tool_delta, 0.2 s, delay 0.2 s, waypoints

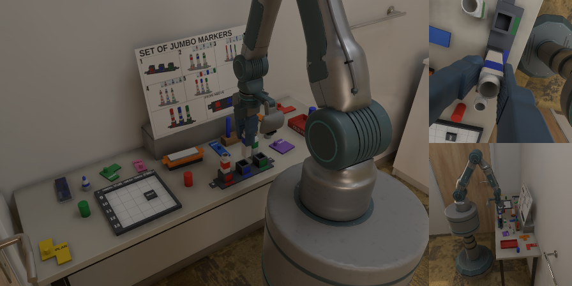R 93 652 952, 1 100 0, 53 0 -85, 23. Base. Camera 784, -1 57 82, 100 2 0

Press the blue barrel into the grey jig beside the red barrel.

R490499517500499500484 B500499500
